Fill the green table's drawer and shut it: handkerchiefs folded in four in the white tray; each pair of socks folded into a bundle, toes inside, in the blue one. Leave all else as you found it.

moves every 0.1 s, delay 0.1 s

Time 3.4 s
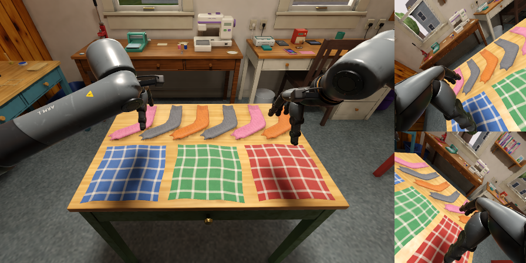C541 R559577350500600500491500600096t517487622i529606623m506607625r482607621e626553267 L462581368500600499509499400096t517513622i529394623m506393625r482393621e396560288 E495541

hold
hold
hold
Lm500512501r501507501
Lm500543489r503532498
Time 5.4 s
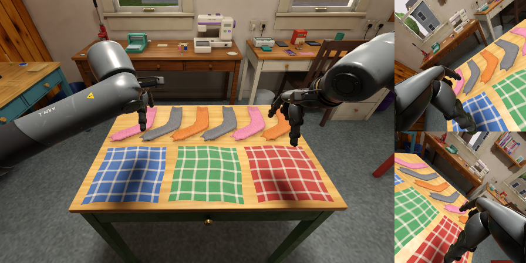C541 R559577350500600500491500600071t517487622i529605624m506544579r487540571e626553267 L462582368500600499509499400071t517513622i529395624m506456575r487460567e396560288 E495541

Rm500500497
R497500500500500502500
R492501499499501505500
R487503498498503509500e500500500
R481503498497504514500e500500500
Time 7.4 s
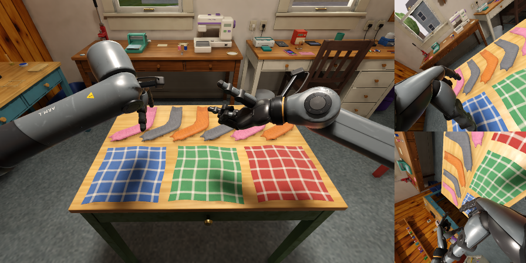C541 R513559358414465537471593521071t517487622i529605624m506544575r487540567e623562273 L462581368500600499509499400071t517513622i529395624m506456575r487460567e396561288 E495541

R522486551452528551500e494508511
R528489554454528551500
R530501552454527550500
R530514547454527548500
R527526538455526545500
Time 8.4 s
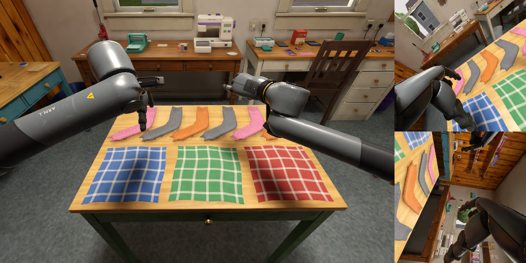C541 R539578399515552584410472534071t517487622i529605624m506544575r487541567e615565286 L462582368500600499509499400071t517513622i529395624m506456575r487460567e396560288 E495541

R500540492467523523500e492496512
R498537488470522519500e492497511
R497533486473520516500e493498509
R496528485476517513500e494497508
R497522485479515510500e494497508
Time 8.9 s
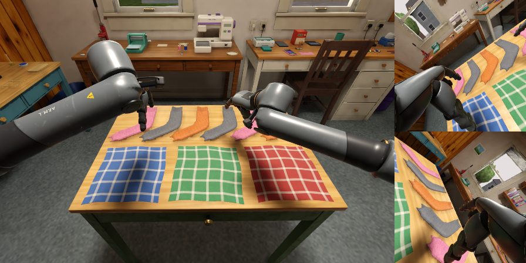C541 R540604392508596527451480585071t517487622i529605624m506544575r487541567e610564293 L462582368500600499509499400071t517513622i529395624m506456575r487460567e396561288 E495541

R497518487483513507500e495498506
R497512489487510505500e496499505
R497509491491507503500e497499504
R498505495495504501500
hold
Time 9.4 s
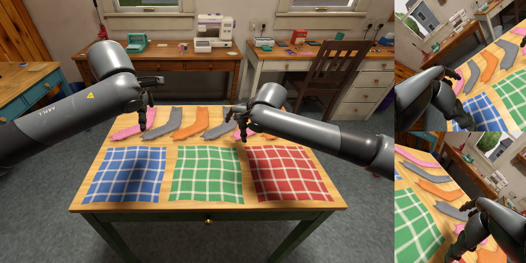C541 R538611386500600502469498595071t517487622i529605624m506544575r487541567e608563295 L462581368500600499509499400071t517513622i529395624m506456575r487460567e396560288 E495541

R500500500499500500500
hold
hold
R500502500t500504501i499491501 L505504504500502500500t500496501i499509501
R500504499t500510502i499485502 L510507509500504500500t500490502i499515502
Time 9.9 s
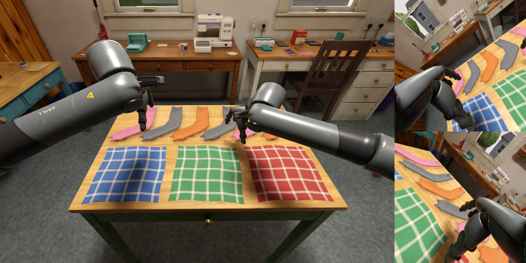C541 R538611385500600500470500596070t517487622i529605624m506544575r487541567e608563296 L462581368500600499509499400071t517513622i529395624m506456575r487460567e397561288 E495541

R501506500t500511501i499485501 L513510512500505500500t500489501i499515501
R501506500t500512500i499487500 L515512513500505500500t500488500i499513500
R500506500t500512500i499489500 L516514513501505500500t500488500i499511500
R499506500t500513500i499488500 L516515513501506500500t500487500i499512500
R500507500t500514500i499488500 L516517514500507499500t500486500i499512500
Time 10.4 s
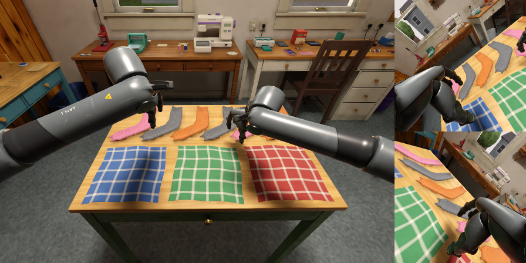C541 R538615385500600500470500595042t517505623i527583625m506544575r487541567e607564295 L469588375499600499499499400042t517495623i527417625m506456575r487460567e403563293 E495541

R500508500t500512500i499488500 L516518514500508499500t500488500i499512500
R500509500t500510500i500495500 L516519514501508500500t500490500i500505500
R500509499t500508500i500496500 L515520514501508500500t500492500i500504500
R500509499t500499500i500495499 L514522512501508500500t500501500i500505499
R500509500t501511498i499483496m500500498r500500498 L513523511501508500500t501489498i499517496m500500498r500500498
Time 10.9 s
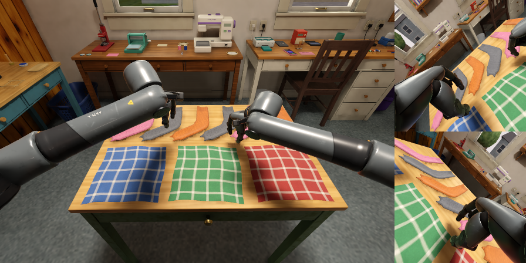C541 R538619385500600500470500595021t517520624i526571625m506544575r487541567e607566295 L477597382500600499486499401021t517480624i526429625m506456575r487460567e408566296 E495541

R500508500t500502500i500501500m500500499r500499500 L511524510500508500500t500498500i500499500m500500499r500500499
R500508500t500510499i499495499r500500499 L509523508500508499500t500491499i499505499e507505502
R500509500t499498501i501509502m500500501r500500501 L508523506501508499500t499502501i501491502m500500501r500500501e504505500
R500509499 L506523505501508500500
R500508499 L504524504501508500500
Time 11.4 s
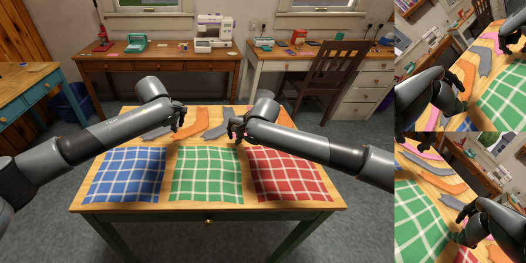C541 R538624385500600500470500595010t517527623i525563624m506544574r487540566e607568295 L483610387500600500471500404011t517473623i525437624m506456574r487460566e413570298 E495541

R501508500501500500500 L503523503501507499500
R500508500 L501522501500505500500
R500507500 L500521500
R500506500 L500520500
R500506500 L500519500
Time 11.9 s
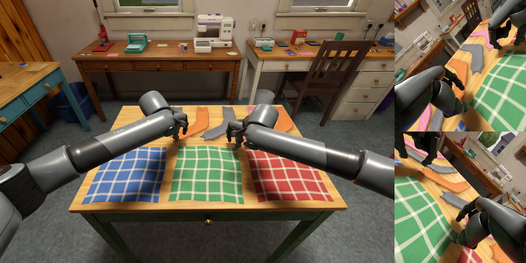C541 R538628385500600501470500595016t517524624i526569625m506544575r487540567e606571295 L484623388500600500461500408016t517476624i526431625m506456575r487460567e416576297 E495541

R500505499 L499517500
R500504499 L499515499
L500509500
R500501500 L500503500
hold
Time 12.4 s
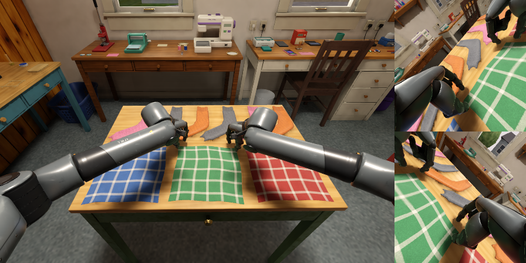C541 R538630385500600500470500595016t517524624i526569625m506544575r487540567e606572294 L484631388500600500461500408016t517476624i526431625m506456575r487460567e416578296 E495541

hold
R500501500 L500502500
R500503500 L500504500
R500505500 L500506499
R500506500 L500506500
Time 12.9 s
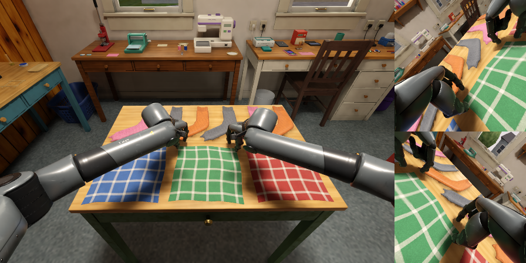C541 R538631385500600500470500595016t517524624i526569625m506544575r487540567e606573294 L484632388500600500461500408016t517476624i526431625m506456575r487460567e417579296 E495541

R500507500 L500507500
R500507500 L500507500
R500507500 L500507500
R500506500 L500506500
R500506499 L500506500
